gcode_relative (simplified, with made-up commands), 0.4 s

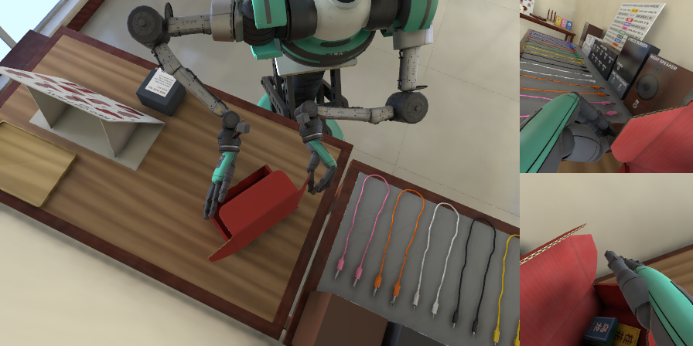R 493 -348 117, 79 39 -47, 50 -86 14, 29, tips 56 104 75, 27 142 100, 4 153 102, -18 145 98, -40 123 85. L 504 -143 129, 74 -50 -45, -61 -78 -13, 0, tips 15 -44 124, 21 -52 126, 4 -50 125, -12 -51 122, -28 -53 109. Base. Camera 720 -365 975, -32 9 -94, 19 98 3

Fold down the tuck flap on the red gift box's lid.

T1 G91 G1 X0.0 Y0.0 Z0.0 A0.0 B0.0 C0.0 S28.9
T1 M100 (thumb) -1.6 0.5 -0.1
T2 G91 G1 X0.0 Y0.0 Z0.0 A0.0 B0.0 C0.0 S44.7
T2 M100 (thumb) -2.1 40.5 4.5
T2 M100 (index) 2.2 -34.6 2.0
T2 M100 (middle) -0.4 -31.7 1.2
T2 M100 (ring) 0.0 -25.8 0.7
T2 M100 (little) -0.9 -24.9 0.3
